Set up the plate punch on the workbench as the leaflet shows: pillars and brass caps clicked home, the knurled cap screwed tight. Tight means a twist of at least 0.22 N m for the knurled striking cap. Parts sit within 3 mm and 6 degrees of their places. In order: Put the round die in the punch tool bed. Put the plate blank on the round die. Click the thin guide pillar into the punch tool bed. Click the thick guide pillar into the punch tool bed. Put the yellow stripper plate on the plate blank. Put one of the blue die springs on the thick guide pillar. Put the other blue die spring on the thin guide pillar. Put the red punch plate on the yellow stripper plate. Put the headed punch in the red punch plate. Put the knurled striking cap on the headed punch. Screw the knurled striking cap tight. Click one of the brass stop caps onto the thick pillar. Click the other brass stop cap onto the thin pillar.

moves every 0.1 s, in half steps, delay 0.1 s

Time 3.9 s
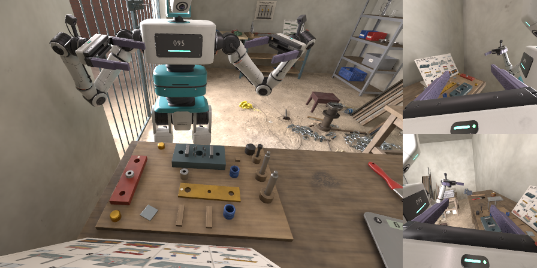C536 R446544412599507485484526405128e370605457 L552540423416507446446484582128e590600493

hold
B505500500
B518500500
B534500500
B546500501
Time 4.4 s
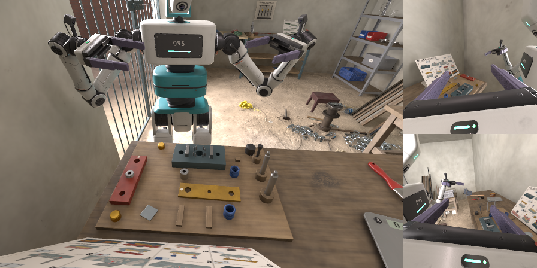C536 R446544408599507485484525405128e370605454 L552540419416507446446484582128e591600490

B550500501
B545500501
B532500500
B515500500
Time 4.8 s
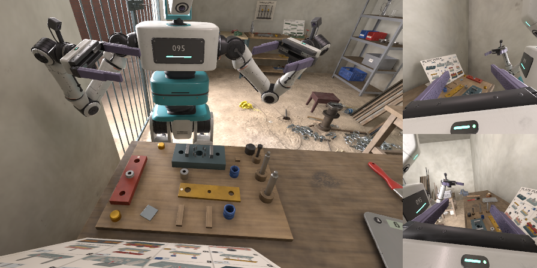C536 R448544386599507486484526405128e372605434 L554540398416507446446483582128e592600470

hold
hold
hold
hold
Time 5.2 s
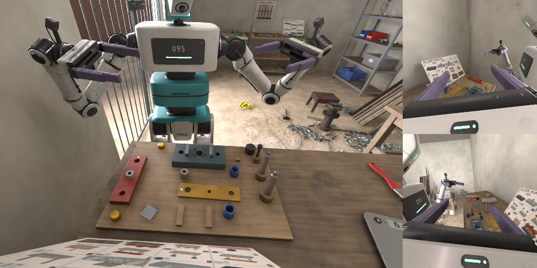C536 R448544385599507486484525405128e372605430 L554540397416507446446484582128e593600466

hold
hold
R505508493499500504460 L493506493500498498460
R511520482499502508460 L483516483503498494460
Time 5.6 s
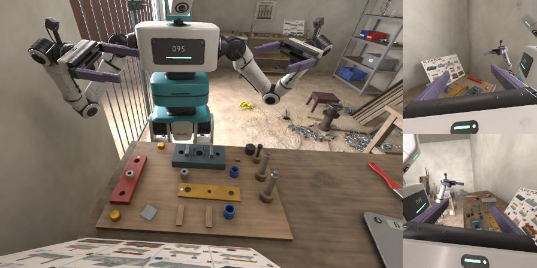C536 R448544385599507486484526405128e372605430 L554540397416507446445484582128e593600466

R520536465500502512460 L468530470506496491460
R529552448499504518460 L454544460509492485500
R533564437500504524460 L446552448509490483460
R536568431500506526472 L441558443509488481460
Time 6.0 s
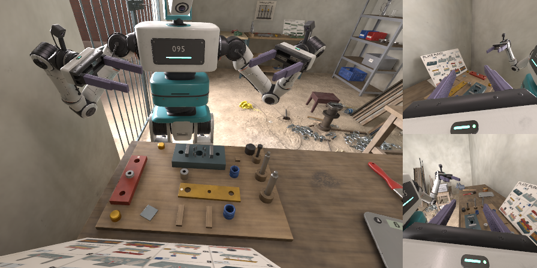C536 R454553376597518484480523405074e372603427 L546548389420517443441485579077e593600467

R535572427499506528500 L439562443512488480500
R531574426499506528500e513482458 L441562443512488480500
R527574425499506528500e520484455 L441562443514488480500
R527572425499508530500e522480453 L440562445514488480500
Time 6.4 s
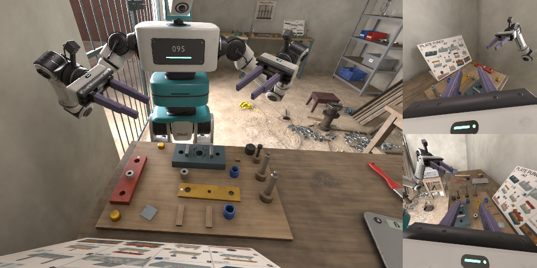C536 R461569360591538481473518405056e373599419 L533561377428534439432488573048e597595466

R523572425501508531500 L442562448514486478500e530448444
R520570426501506531500 L445562450515486480500e504472417
R517572424503506531500 L443562452517486481500e479494395
R513572423503508533500 L441566452518486479500e457508383
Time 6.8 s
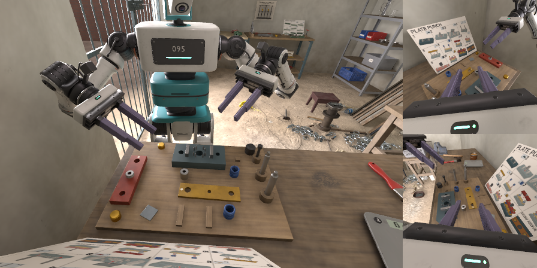C536 R466585344579558478466512407056e378594408 L520575365441551438424491565048e602586454

R511572423503508533500 L439566453520486479500
R507570422504508535500 L438564457522484479500
R505568422504508535500 L436564461522484477500
R502566427505508533500 L435562465522484477500
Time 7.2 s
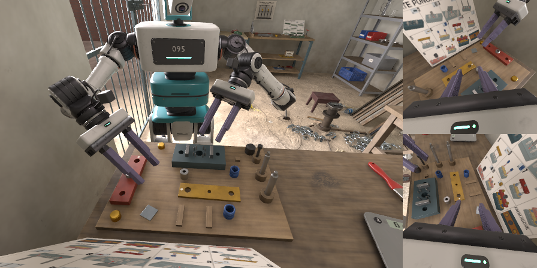C536 R468600327561576477459506409056e387587397 L506589356457569442417494555048e590588429

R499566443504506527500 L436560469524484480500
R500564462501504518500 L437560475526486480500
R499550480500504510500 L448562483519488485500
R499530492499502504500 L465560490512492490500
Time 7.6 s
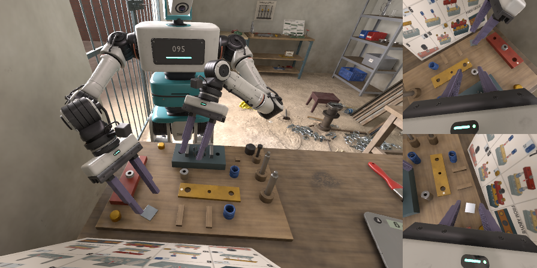C536 R468614317546586478456501410056e397582390 L492603349474584452411499545048e569587409

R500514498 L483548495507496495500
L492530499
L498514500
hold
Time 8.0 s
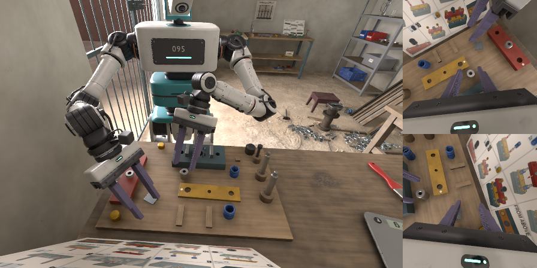C536 R468617316545587478455500411056e398583390 L489612348479587455409500542048e563589407

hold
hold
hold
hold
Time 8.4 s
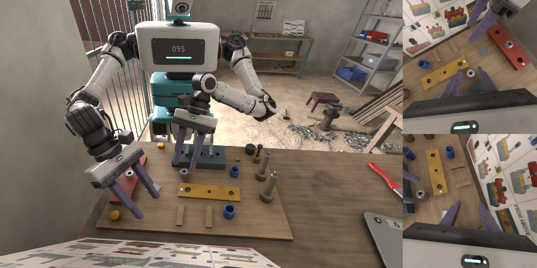C536 R468617316545587477455500411056e398583390 L489612348479586454409500543048e563589408

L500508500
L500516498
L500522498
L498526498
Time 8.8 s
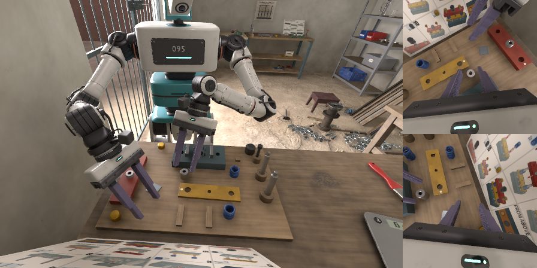C536 R468617316545587477455500411056e398583390 L489614348479586454410500543048e563590408

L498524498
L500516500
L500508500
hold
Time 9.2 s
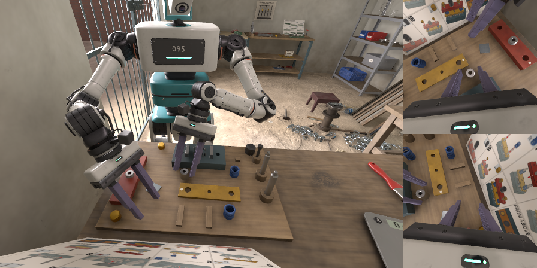C536 R468617316545587477455500411056e398583390 L489619348479587455409500543048e564591410

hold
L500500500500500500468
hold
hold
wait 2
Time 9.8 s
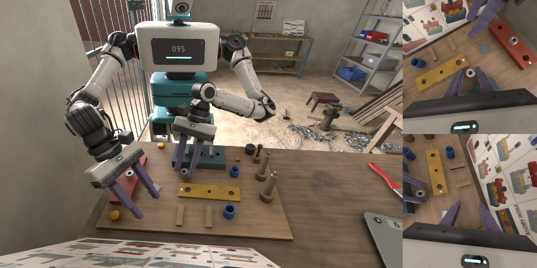C536 R468617316545587477455500411056e398583390 L489619348479586455409500543029e564591410

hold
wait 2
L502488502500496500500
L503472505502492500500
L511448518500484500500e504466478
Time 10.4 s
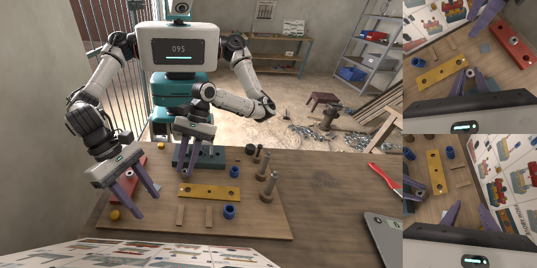C536 R468617316545587477455500411056e398583390 L489618348479587454409500541027e564591410

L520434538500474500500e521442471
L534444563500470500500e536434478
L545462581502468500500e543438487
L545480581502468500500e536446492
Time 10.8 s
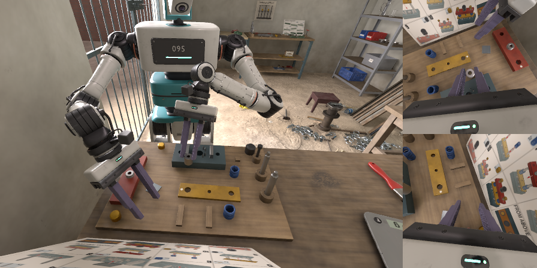C536 R468617316545586477455500411056e398583391 L493606356487586451403500526027e568581405

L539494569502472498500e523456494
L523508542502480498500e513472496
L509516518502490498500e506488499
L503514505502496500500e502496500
